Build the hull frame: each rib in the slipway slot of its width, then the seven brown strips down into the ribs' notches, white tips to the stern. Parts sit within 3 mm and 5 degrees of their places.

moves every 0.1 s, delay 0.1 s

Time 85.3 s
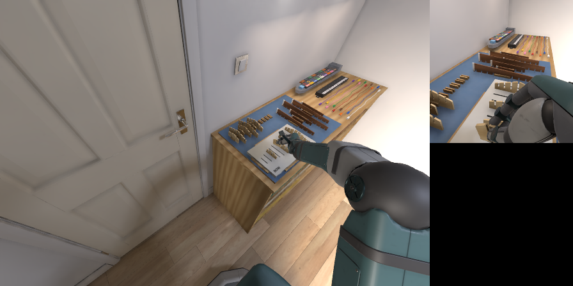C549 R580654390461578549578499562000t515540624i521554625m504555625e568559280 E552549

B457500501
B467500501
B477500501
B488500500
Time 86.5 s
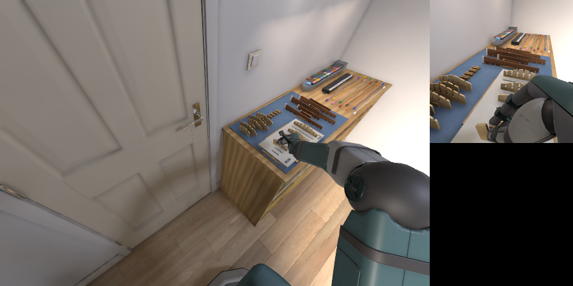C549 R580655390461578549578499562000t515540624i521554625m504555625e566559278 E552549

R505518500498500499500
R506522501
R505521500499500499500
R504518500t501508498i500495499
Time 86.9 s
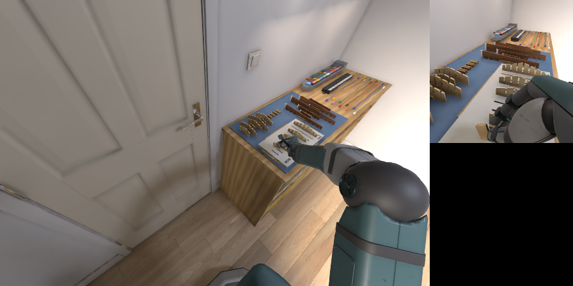C549 R582663390462579548578500562000t515540624i521554625m504555625e567564282 E552549

R502512500499500500500
R501509500
R500506500
R500505499
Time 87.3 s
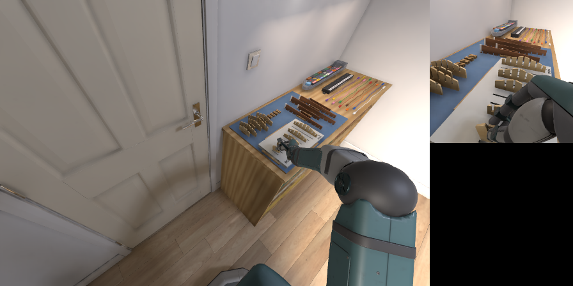C549 R583667390462580547578500562000t515540625i522555626m504555625e568566284 E552549

R500504497
R500503496
R500502496
R500501496
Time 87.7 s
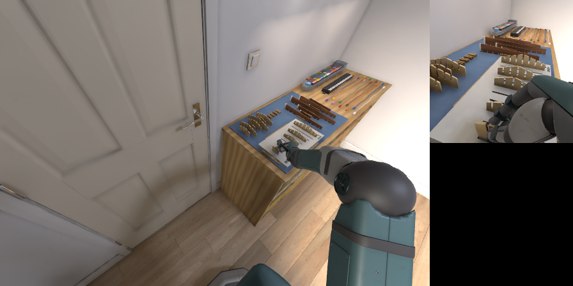C549 R583668389462580547578500562000t515540625i522554626m504555625e568566284 E552549

R500502496
R500502497
hold
hold
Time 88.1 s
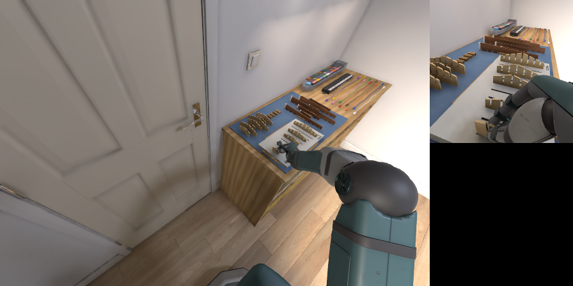C549 R583669388462580547578500562000t515539625i522554626m504555625e568566283 E552549

hold
hold
R501498502
R501495504
R501493506
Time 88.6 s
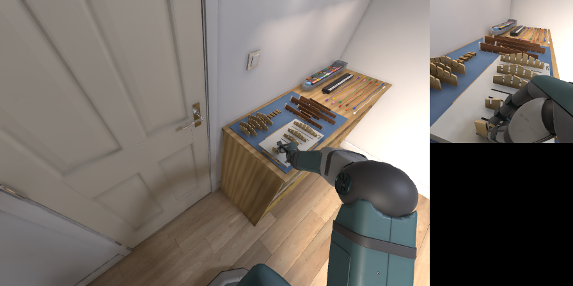C549 R583668389463580547578500562000t515539625i522554626m504555625e568566283 E552549

R500494505
R500496503
hold
R501499501
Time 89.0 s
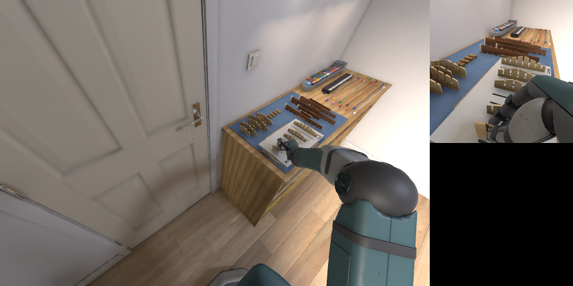C549 R583666390462580547578500562000t515539625i522554626m504555625e568566283 E552549

hold
hold
R500500499497499499500
R501501499495497498500
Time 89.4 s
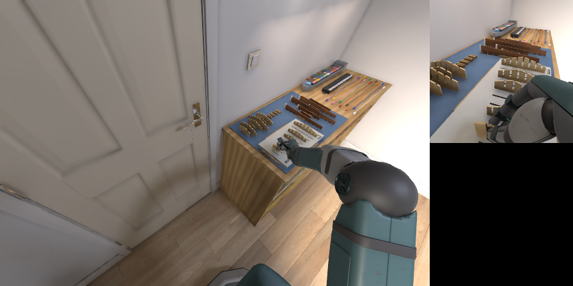C549 R583666391462580547578500562000t515539625i522554626m504555625e568566283 E552549

R501501499494497498500
R501502499494497498500
R501503499
R501505499
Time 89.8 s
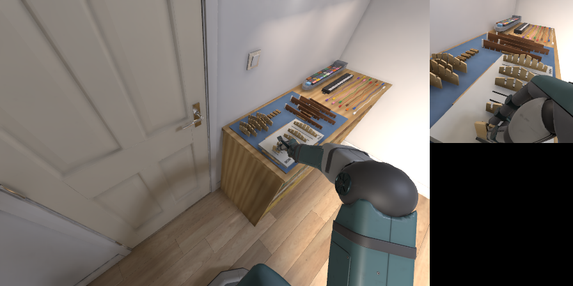C549 R583667390463585538576503565000t515539625i522554626m504555625e568566283 E552549

R500504498
R500503497
R500502496
R500502496
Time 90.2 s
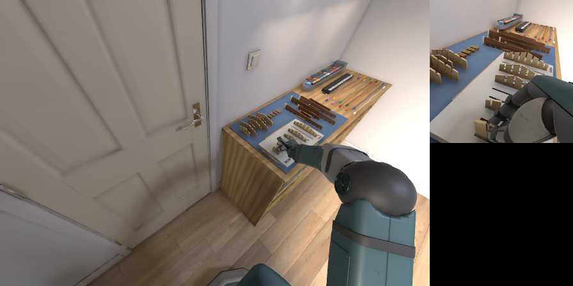C549 R584668389463585538576503565000t515539625i522554626m504555625e568566284 E552549

R500502496
R500502497
R500501498
hold
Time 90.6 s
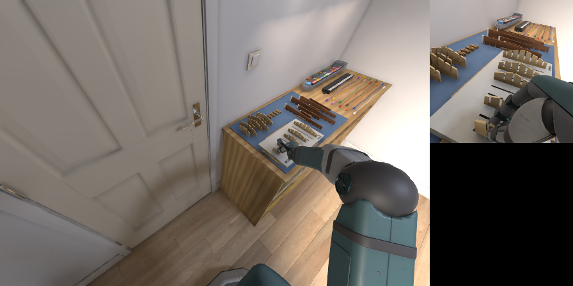C549 R584669388463585538576503565000t515539625i522554626m504555625e568566283 E552549

hold
hold
R498504503
R497506506
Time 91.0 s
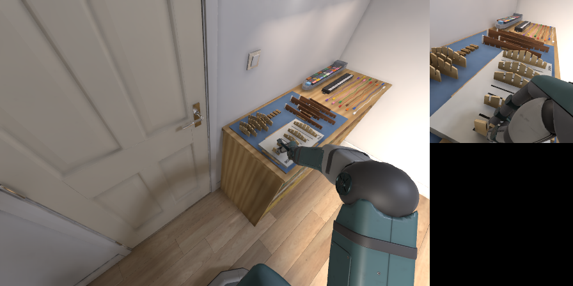C549 R584669388463585538576503565000t515539625i522554626m504555625e568566283 E552549

R498507505
R499505502
R500504500
R501504500
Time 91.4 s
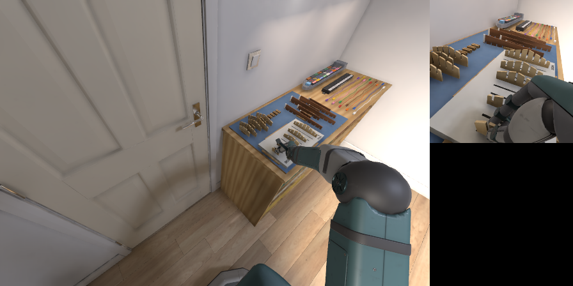C549 R583671389463585538575503566000t515539625i522554626m504554625e568568285 E552549

R501505500
R501505499t499509497i499495498m501498499
hold
R501503499499500500500
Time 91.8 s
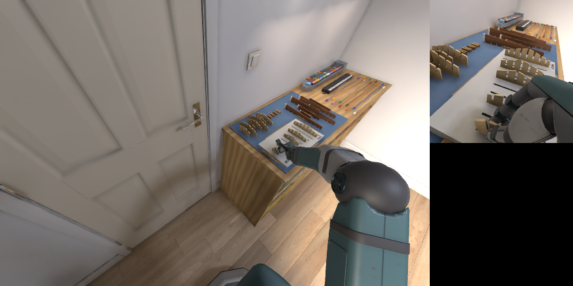C549 R583672389463585538575503566000t516539625i522554626m504554625e568568285 E552549

hold
hold
R501500499
R501498499
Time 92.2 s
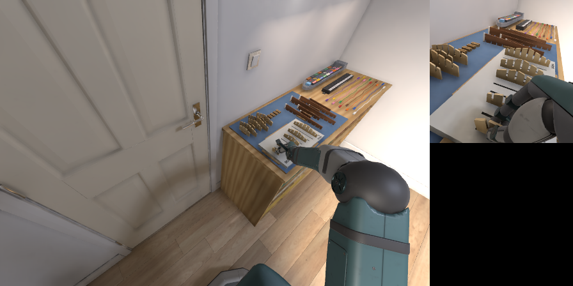C549 R583672389463585538575504566000t516540625i521554626m505554625e568568285 E552549

hold
hold
hold
R497499504501500500500
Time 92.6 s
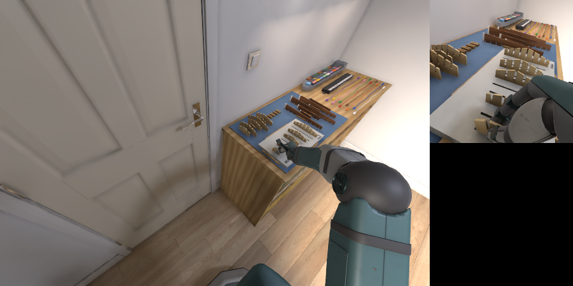C549 R583671389463585538576504565000t515540625i521554626m505555625e568568285 E552549

R495499506501500501500
R496500505
R500502501501500500500
R501504499
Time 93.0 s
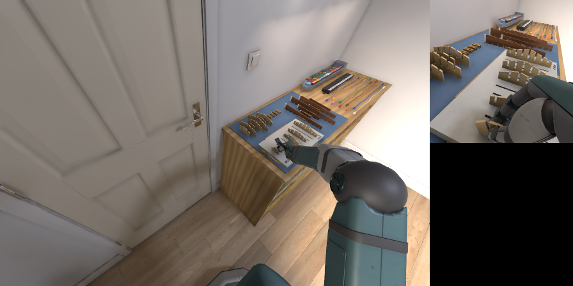C549 R582671391463584539575503566000t514540625i521554626m505555625e568569285 E552549

R500504499501500500500
R501503498501500499500
R501503498501500499500
R501502498
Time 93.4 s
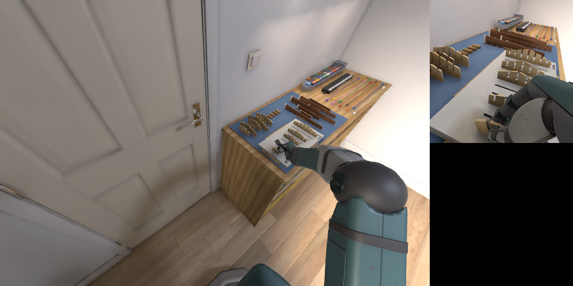C549 R583672390463584540575502566000t514540625i521554625m505555625e568569285 E552549

R501502499
hold
hold
R501499500
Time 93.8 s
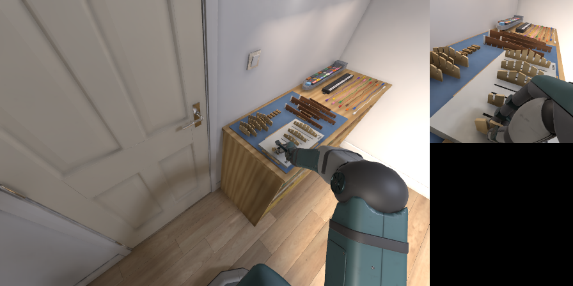C549 R583672390463584540575501566000t515540625i521554625m505555625e568568285 E552549

R501498500
R501498500
hold
R500499499
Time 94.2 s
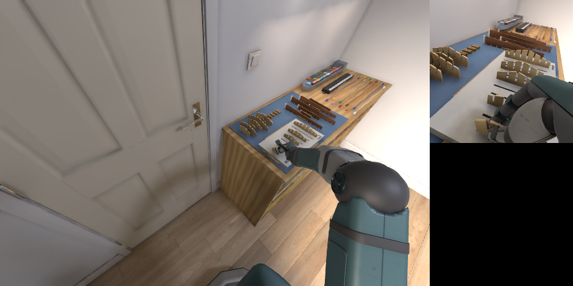C549 R583671390463584540576502566000t515540625i521554626m505555625e568568285 E552549

hold
R500499500
R498499503501500500500
R497499504
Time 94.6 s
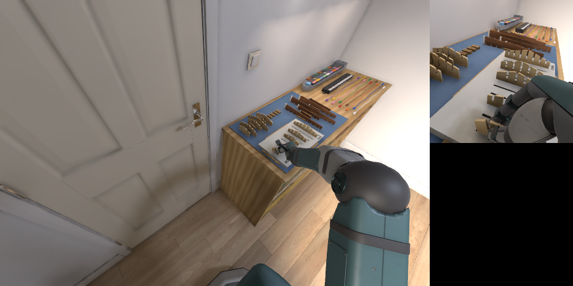C549 R583671390463584540576501566000t515540625i521554626m505555625e568568285 E552549

R497500503501500500500t501509497m499498500
R499502500
R500504499502500500500
R500505498503500499500
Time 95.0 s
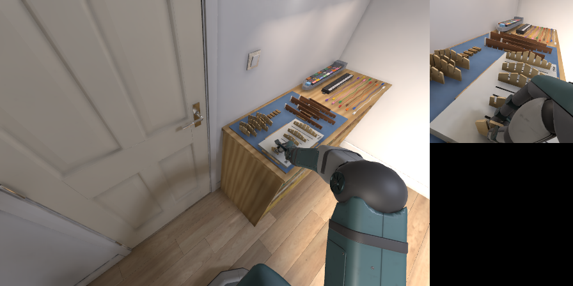C549 R582671390463583542575500566000t514540625i521554626m504555626e568568285 E552549

R500504498504500499500
R501502498503500499500
R501502498
hold
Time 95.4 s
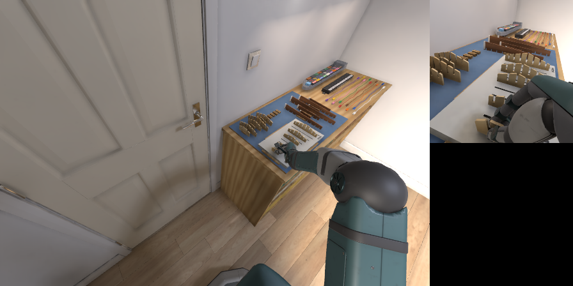C549 R582672390464582545575497566000t515540625i521555626m504555626e568568285 E552549

R501501500
hold
Rt500506498i500496498
R500500500t500502499i500499499m500499499
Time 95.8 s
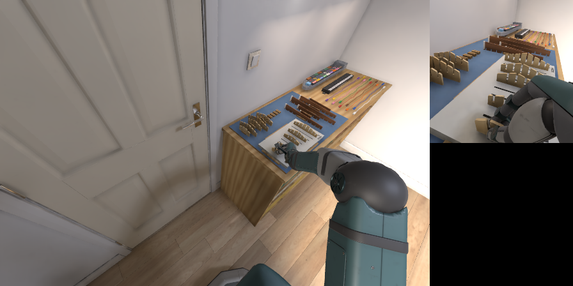C549 R583672390465582545576497565000t515540625i521555626m504555626e568569285 E552549

Rt500499500i500501500m500501500
R500499500t500497500i500503500m500504500
Rt500496500i500504500m500504500
Rt500497500
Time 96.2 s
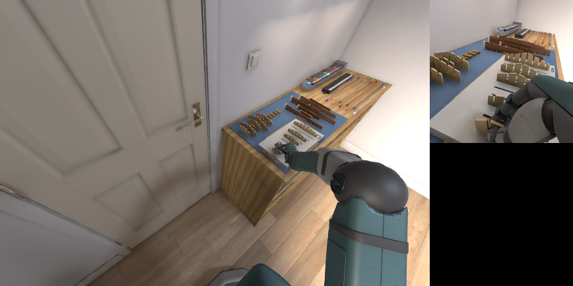C549 R583672390464582545575497566004t515538625i521557625m504557626e568568285 E552549

R500499500i500501500m500501500
hold
Rm500499500
hold
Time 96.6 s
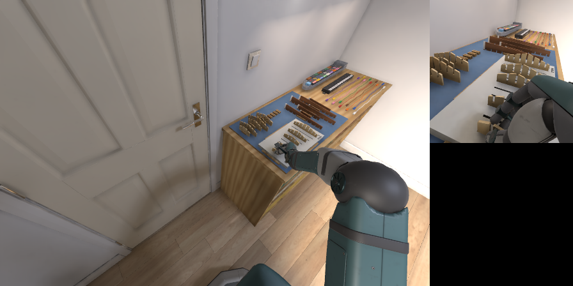C549 R583672390464582545575497566008t515535625i521559625m504559626e568568285 E552549

hold
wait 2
R501496499
R501491498
R502483497
